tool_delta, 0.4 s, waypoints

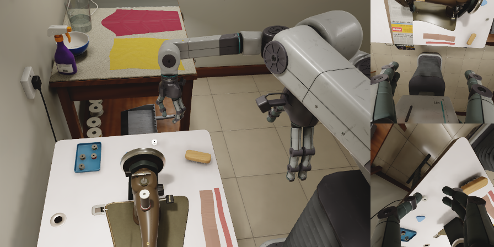R -18 864 857, 4 97 -23, 79 -17 -59, 40, tips 0 -29 145, 12 28 147, -12 28 147. L 219 485 415, 0 100 0, -14 0 99, 126, tips 0 75 145, 12 -74 147, -12 -74 147. Camera 964, 3 72 69, 100 -4 0

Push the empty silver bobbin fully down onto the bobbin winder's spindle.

R426480531515523454501t500500500i500500499m500500499 L500500500500500500500
